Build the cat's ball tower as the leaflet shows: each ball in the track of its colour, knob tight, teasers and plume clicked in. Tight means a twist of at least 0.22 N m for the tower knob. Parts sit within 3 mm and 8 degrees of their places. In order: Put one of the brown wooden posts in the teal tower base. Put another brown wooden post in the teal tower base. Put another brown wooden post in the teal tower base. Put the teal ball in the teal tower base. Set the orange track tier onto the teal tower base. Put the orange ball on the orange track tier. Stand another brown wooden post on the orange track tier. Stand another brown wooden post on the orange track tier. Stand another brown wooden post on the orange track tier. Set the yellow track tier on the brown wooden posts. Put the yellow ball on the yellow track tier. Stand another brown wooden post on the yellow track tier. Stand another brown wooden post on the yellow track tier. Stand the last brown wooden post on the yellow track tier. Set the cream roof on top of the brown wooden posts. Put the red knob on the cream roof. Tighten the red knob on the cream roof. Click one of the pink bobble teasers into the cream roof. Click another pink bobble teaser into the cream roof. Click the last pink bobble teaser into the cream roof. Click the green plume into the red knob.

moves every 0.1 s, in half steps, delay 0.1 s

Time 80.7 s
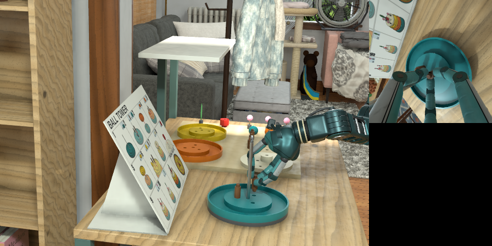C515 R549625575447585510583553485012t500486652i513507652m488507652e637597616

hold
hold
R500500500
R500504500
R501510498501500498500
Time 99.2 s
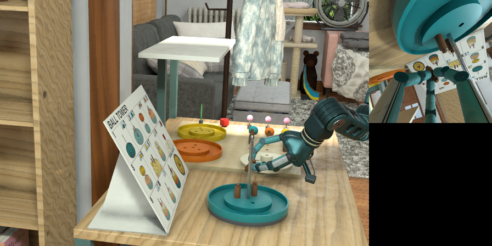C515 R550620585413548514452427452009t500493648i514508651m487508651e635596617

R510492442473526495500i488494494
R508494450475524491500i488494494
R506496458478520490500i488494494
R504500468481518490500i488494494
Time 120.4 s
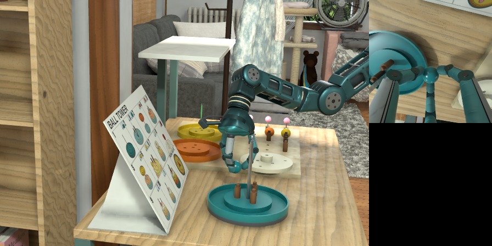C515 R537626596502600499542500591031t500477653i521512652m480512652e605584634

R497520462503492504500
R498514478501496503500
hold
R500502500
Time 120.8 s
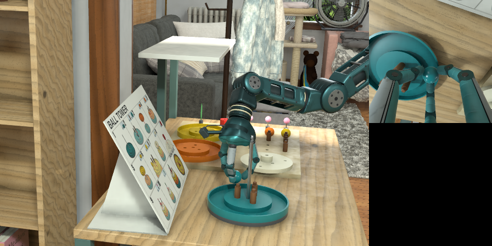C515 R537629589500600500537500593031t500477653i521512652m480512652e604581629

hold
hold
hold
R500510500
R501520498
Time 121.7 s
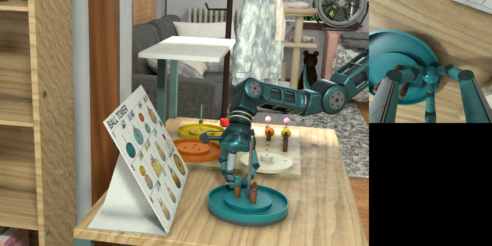C515 R537634589500600500538500593031t500477653i521512652m480512652e605582630

hold
R500500500
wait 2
Rt500505498i494496498m505497498
Rt500499500i499500500m501500500
Ri501500500m499500500
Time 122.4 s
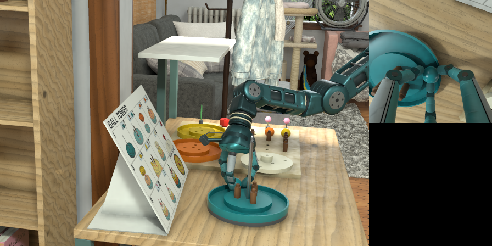C515 R537634589500600500538500593031t500476653i521512653m479512652e605582629

Rt500498500i501501500m499501500
Rt500498500i502501500m498501500
Rt500498500
hold
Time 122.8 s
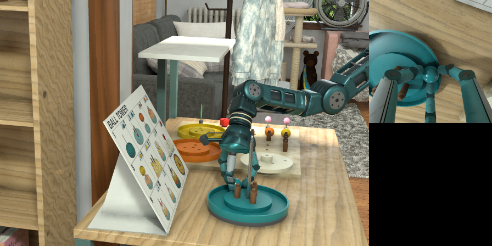C515 R537634589500600500538500593036t500474653i523513653m477513653e605582629

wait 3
R500492500t500496500i503502500m496502500
R500484500
R500474500
R500470504500498500500
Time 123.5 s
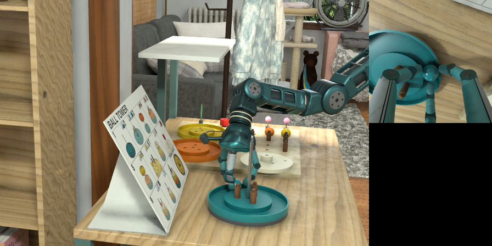C515 R537633589500600500538500593043t500470653i526515653m474515653e605582629

R495470522503492504500
R493476544505486507500t500501500
R490486570507484508500
R488494591509484509500t500504500i497498500m503498500
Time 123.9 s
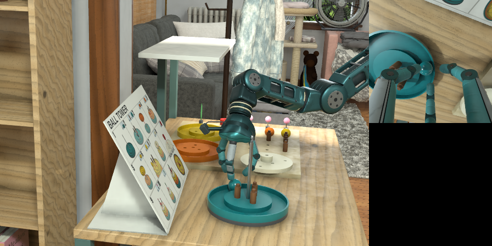C515 R536627593497600502533500594046t500469653i527515653m473516653e604583631

R489500605509484509500t500504498i495497498m505497498
R491504611509484509500t500503500i497498500m503499500
R494508613511484508500t500501500i499499500m501499500
R494506613511484508500t500503500i496498499m504498499
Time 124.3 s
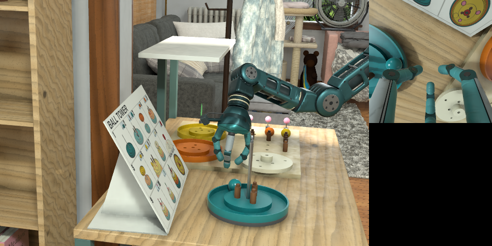C515 R534627614490599506522496598037t500473652i523513652m477514652e605587641

R496506614510484510500t500502500i498499500m502499500
R496506614510486510500t500505500i496498500m504498500
R499506608510486510500i497498501m503498501
R500506602510486510500t500505500i496498500m504498500
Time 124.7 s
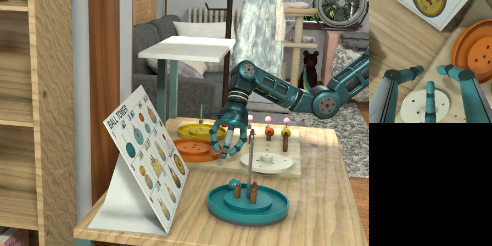C515 R532628637481597512511490599032t500476652i521512652m479512652e607592652

R501506587510486512500t500501500i499499500m501499500
R501506571508488511500t500505498i494497497m505497497
R502506544507490508500t500501500i499499500m502499500
R501504523504492505500t500502499i497498499m503498499
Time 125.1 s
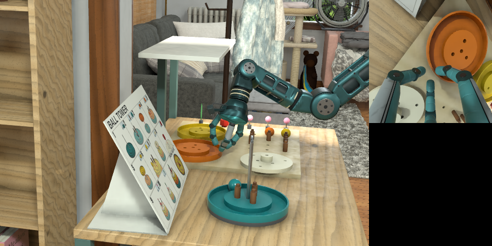C515 R532629656472595515502485599024t500480652i518510652m482510652e610595660

R501502507504494502500t500504499i495497498m505497498
Rt500507497i490494495m509495495
Rt500499500i500500501m500500501
Rt500496502i505503503m495503503
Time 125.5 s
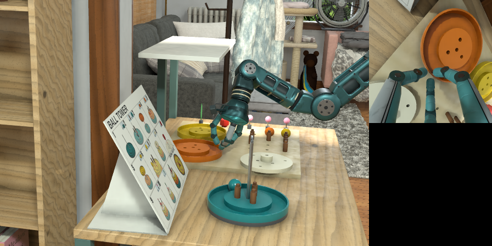C515 R532630659469594516498482598012t500485650i512507650m488507649e611595661

R500502500
R500514500
R500526500500502500500
R501530498
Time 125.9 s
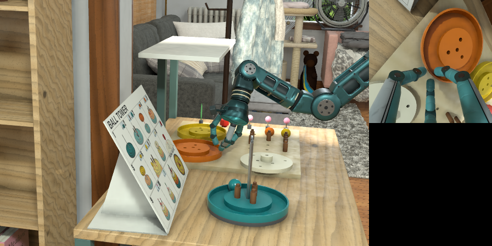C515 R532631659469594516499482598021t500481652i516509652m484509652e612595661

R501526498t500503500i498499500m502499500
R500520500t500505500i496497500m504498500
R500516500t500505500
Rt500505500i495497500m504498500
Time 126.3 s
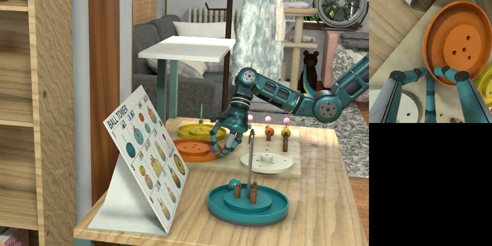C515 R532636659469594517499482598018t500483652i515509653m485509652e613597661

Rt500505500i495497500m504498500
R500500500t500505500i495497500m504498500
Rt500505500i500500499m504497500
Rt500500499m505497500
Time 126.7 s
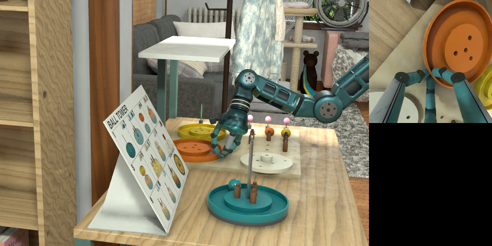C515 R532637659469594517499482598007t500489653i511506654m489507653e613597661

Rt500508496i487492493m510494494
Rt500514492i478487487m518490487
Rt500512493
Rt500507496i482490489m513492491
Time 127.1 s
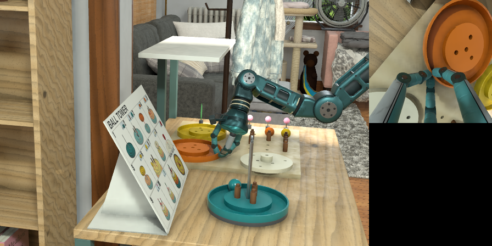C515 R532637659469594517499482598002t500495650i511506653m491505652e613597661

Rt500509495i479488487m515491490
R500496500t500511493i477487484m518490487
R500490500i476486484
R500478500t500512493i476486483m519489486
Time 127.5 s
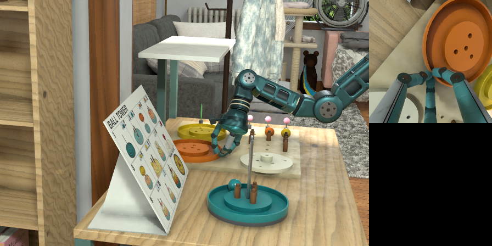C515 R532637659470594517499482598001t500495650i511506653m492504651e613597661

R500468500i475486483
R500462500t500512492i474485482m519489486
R500460500t500514491i473484480m521488484
R500472500t500516490i470483477m523487482
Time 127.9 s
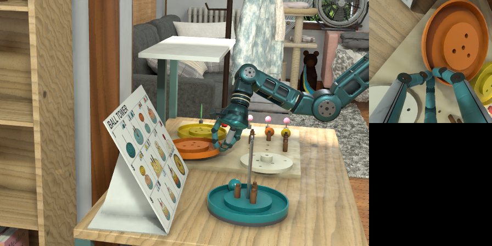C515 R532632659470594516499483598001t500495650i511506654m493504651e612596661

Rt500517489i469482475m525486480
hold
hold
R503488486503502506500
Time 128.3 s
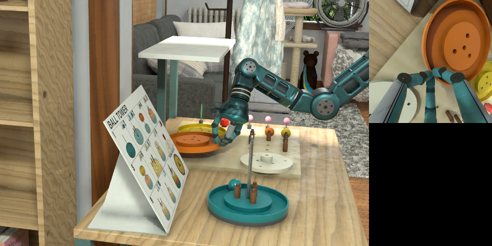C515 R532628659470594516499483598000t500496650i511506654m493504651e611595661

R507474470504506509500
R517458448504510509500
R523450435504516505500
R526444421501518503500
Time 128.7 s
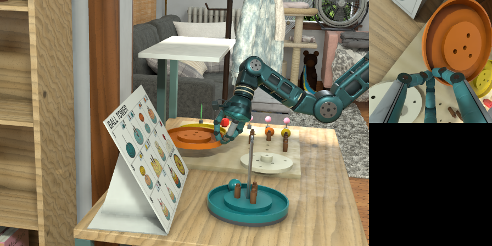C515 R534624653467592519504481598000t500496650i511506654m493504651e613597657

R528442413500518500500
R527442408500514500500
R522446403502512501500
R521450402502510501500
